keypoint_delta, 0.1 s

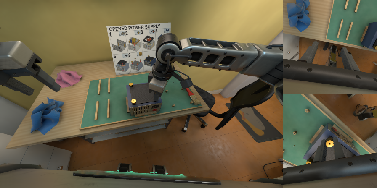R 70 330 253, 0 100 1, -45 0 -90, 19. L -281 198 178, -3 99 16, 98 0 19, 61. Base. Head 3 51. Camera 457, 0 78 63, 100 0 0

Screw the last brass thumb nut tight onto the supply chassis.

R500505500492500484508500516 L500500500 E500500
